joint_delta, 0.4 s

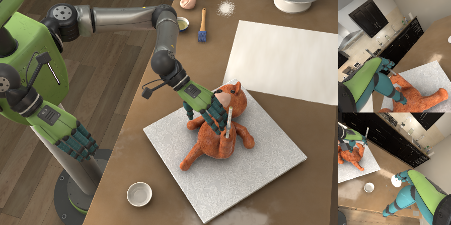R joints 137 43 -93 111 100 -89 64, 444 -128 422, 0 0 -100, 100 8 0, 96, tips 15 -12 123, 21 106 124, 4 106 125, -13 107 122, -28 104 102. L joints 76 44 -61 107 43 -72 48, 645 165 240, 34 -5 -94, -93 15 -34, 96, tips 15 12 123, 21 -105 124, 3 -105 125, -14 -104 122, -28 -104 102. Camera 916 -315 1183, -35 41 -84, 83 55 -8

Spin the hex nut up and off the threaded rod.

R499501500500500501499500 L485551521495537536451500t500500500i500499500m500498500r501497499
